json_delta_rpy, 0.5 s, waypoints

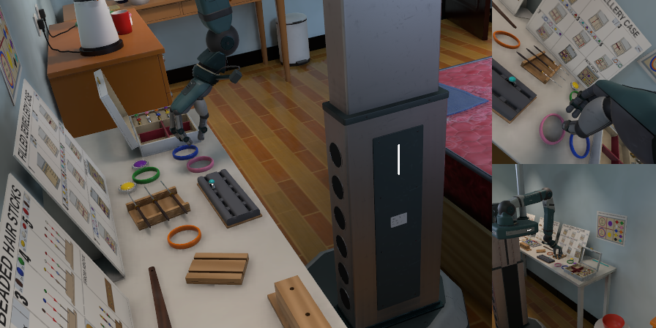R 20 440 83, 0 -1 -100, -6 100 -1, 15, tips 15 31 124, 24 62 125, 6 62 125. Base. Camera -1141 609 615, 86 -21 -47, -31 -94 -14

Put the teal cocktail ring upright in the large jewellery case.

{"arm": {"position": {"x": 0.4, "y": 0.0, "z": 0.0}, "thumb": {"thumb_x": 0.1, "thumb_y": -0.1, "thumb_z": 0.0}, "index": {"index_x": 0.0, "index_y": 0.5, "index_z": -0.1}, "middle": {"middle_x": -0.1, "middle_y": -0.8, "middle_z": 0.0}}, "base": {"forward": -108.7, "left": -0.2, "turn_left": 0.3}}
